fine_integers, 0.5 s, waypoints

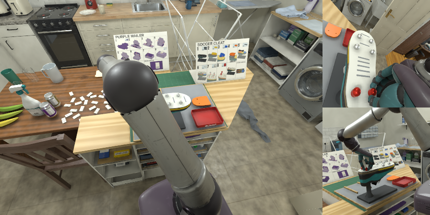R 492 72 229, 0 0 -100, -59 -81 0, 11, tips 16 31 124, 24 59 125, 6 56 125, -10 41 66, -21 39 59. Base. Camera 16 131 754, 62 -21 -76, -31 -95 0
49181,7157,22903,29836,-9779,-66,1103,1572,3134,12433,2385,5921,12548,602,5553,12467,-960,4054,6555,-2132,3939,5922,0,0,0

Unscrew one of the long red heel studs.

49235,7106,22897,30801,6007,23,0,1565,4354,12088,2248,5149,12307,603,5156,12328,-953,4047,5991,-2000,3944,5511,0,-12,0
